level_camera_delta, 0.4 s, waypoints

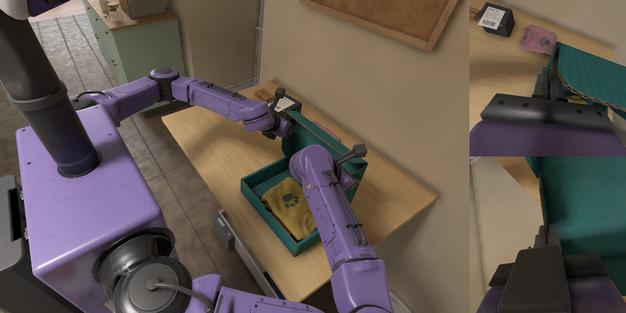R 315 562 466, 71 63 30, -37 -2 93, 7. L 177 561 689, 59 63 51, 67 -2 -74, 7. Base. Camera 795, 0 71 71, 100 0 0

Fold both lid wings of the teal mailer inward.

R472511483510500484498 L472511482510501484501 B500500500
